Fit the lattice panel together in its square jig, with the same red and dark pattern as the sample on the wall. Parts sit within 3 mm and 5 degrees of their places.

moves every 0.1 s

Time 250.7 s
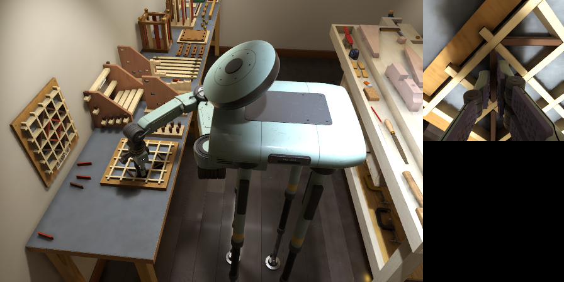C543 R414768496497600504437495578007e487705551

R500500500500500500510
hold
hold
hold
R498499500
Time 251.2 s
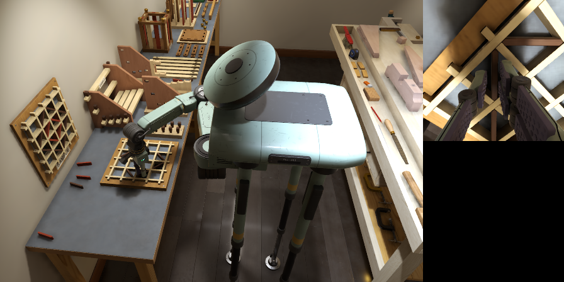C543 R415768496497600503437495578016e487704551

R494491496501496500500
R487482488501491500500
R474484476500481499500
R462492466500473498500
R455499460500468498500
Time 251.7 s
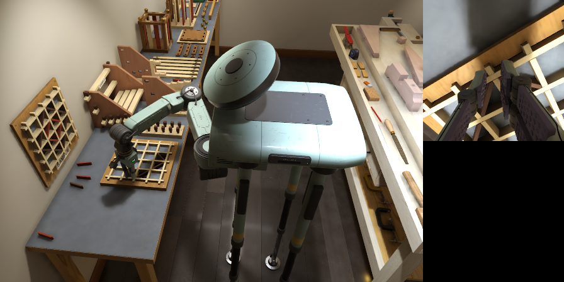C543 R405762487497600503420496560017e472702548

R456500459500467499500
R456500459500467499500
R455500459500467500500
R454501459500467500500
R455500460500467500500
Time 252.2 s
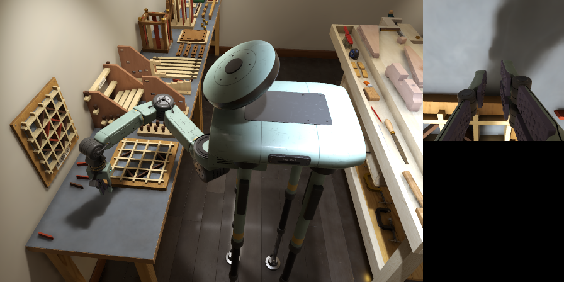C543 R379763465499600502400499501017e442704534

R455500460500467499500
R455500460500467500500
R454500459499467500500
R455500460499468500500
R455500460500467500500
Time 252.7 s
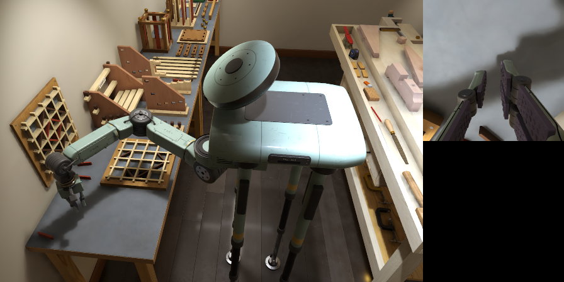C543 R356762444500600501416501446017e421707511

R454501460500467501500
R455500460499468501500
R456500460499468501500
R458501463499470501500
R464503469500474501500
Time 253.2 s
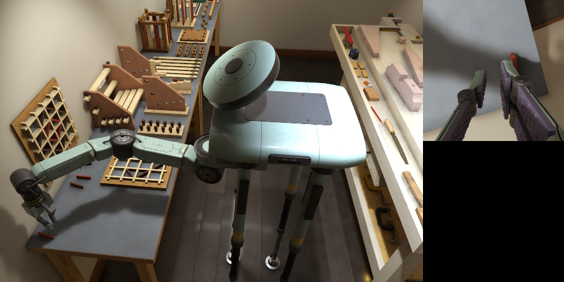C543 R337763426501600500452500412017e408710481

R474506479500482501500
R485509488500489501500
R493507496
R497503500
R499500500500500501500
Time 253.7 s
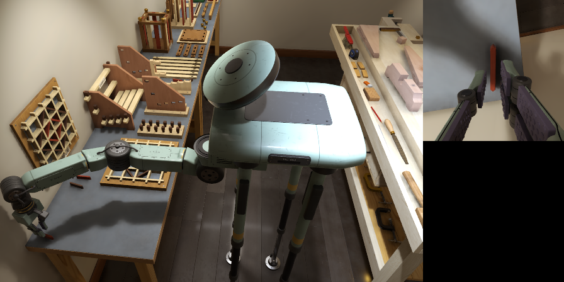C543 R329765419500600500469500405017e406712467

hold
R500501500
R499508501
R499516501
R499519501
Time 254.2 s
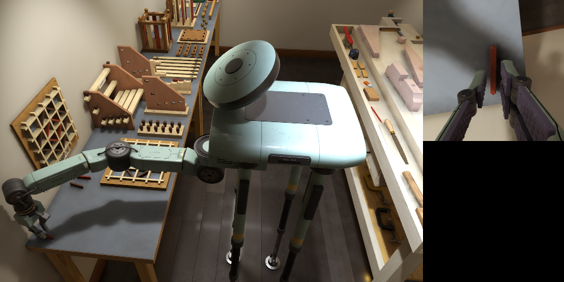C543 R329769420500600500469500405017e406713467

R500515500
R500508500
R500503500
hold
hold
R500500500500500500483
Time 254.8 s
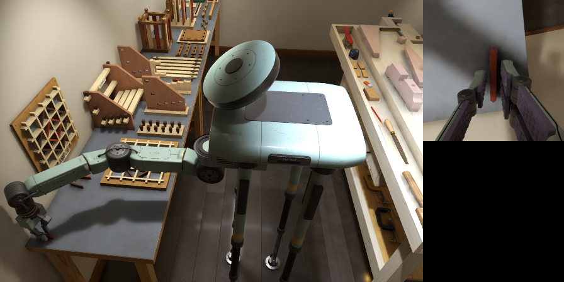C543 R329773420500600500469500405017e405715468

hold
hold
hold
hold
hold
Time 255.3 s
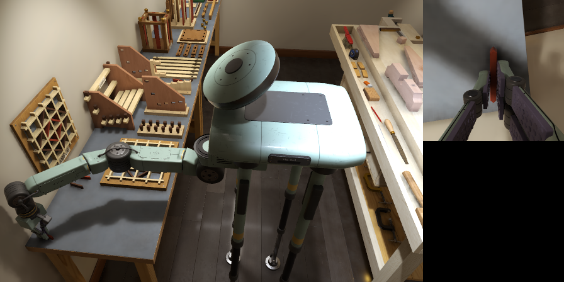C543 R329773420500600500469500405007e405715468

R500497500
R501482501500501500500
R504468505500503500500
R518468519500513500500
R532479535500523500500
